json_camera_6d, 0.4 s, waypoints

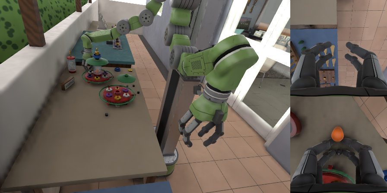R -471 -232 1338, -14 83 54, 58 -38 72, 18, tips 19 -17 147, 18 18 147, -18 18 147, -18 -17 147. L 153 125 476, -13 83 54, 98 3 20, 36, tips 18 26 146, 18 -26 146, -18 -26 146, -18 26 146. Base. Camera 611, 13 -83 -54
{"right": {"position": [-0.471, -0.232, 1.338], "rotation": [-0.803, -0.413, 0.429, 0.579, -0.376, 0.723], "gripper": 0.018, "thumb": [0.019, -0.017, 0.147], "index": [0.018, 0.018, 0.147], "middle": [-0.018, 0.018, 0.147], "ring": [-0.018, -0.017, 0.147]}, "left": {"position": [0.153, 0.125, 0.476], "rotation": [-0.148, -0.558, 0.816, 0.980, 0.027, 0.197], "gripper": 0.036, "thumb": [0.018, 0.026, 0.146], "index": [0.018, -0.026, 0.146], "middle": [-0.018, -0.026, 0.146], "ring": [-0.018, 0.026, 0.146]}, "base": [0.000, 0.000, 0.000]}

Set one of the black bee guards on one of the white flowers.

{"right": {"position": [-0.471, -0.230, 1.339], "rotation": [-0.804, -0.412, 0.429, 0.579, -0.376, 0.723], "gripper": 0.000, "thumb": [0.019, -0.002, 0.141], "index": [0.018, -0.003, 0.139], "middle": [-0.018, -0.002, 0.138], "ring": [-0.018, 0.003, 0.138]}, "left": {"position": [0.153, 0.125, 0.477], "rotation": [-0.149, -0.558, 0.816, 0.980, 0.028, 0.197], "gripper": 0.036, "thumb": [0.018, 0.026, 0.146], "index": [0.018, -0.026, 0.147], "middle": [-0.018, -0.026, 0.147], "ring": [-0.018, 0.026, 0.147]}, "base": [0.000, 0.000, 0.000]}
